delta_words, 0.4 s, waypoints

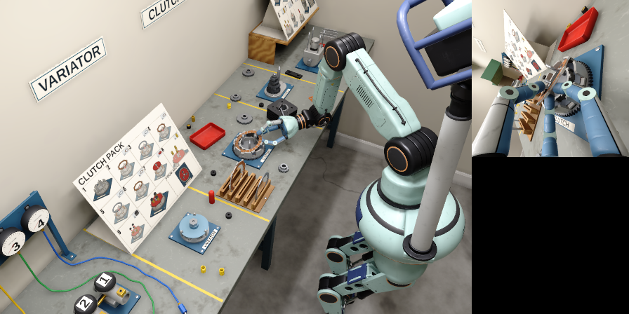R 101 1045 1163, -94 19 -30, 17 98 9, 14, tips 0 -19 147, 12 6 145, -12 5 145. Base. Camera 1111, 0 71 71, 100 0 0

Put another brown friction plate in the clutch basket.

R right 3 away 1 open 12t500501500i508504502m492507502
